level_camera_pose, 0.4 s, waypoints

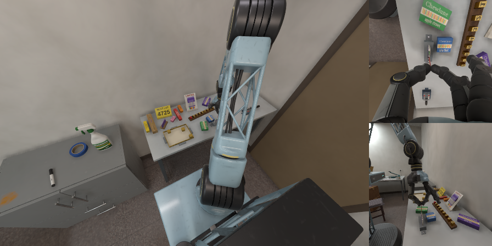R 275 744 719, 12 98 14, -42 -7 90, 0, tips 0 -11 175, 30 95 177, 0 10 177, -30 94 176. Camera 888, 0 77 64, 100 0 0
R569686430512598514458493590000t500500500i500500500m500500500r500500500

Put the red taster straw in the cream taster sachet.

R568688430512598514458493590000t500507497m500490495r500501500
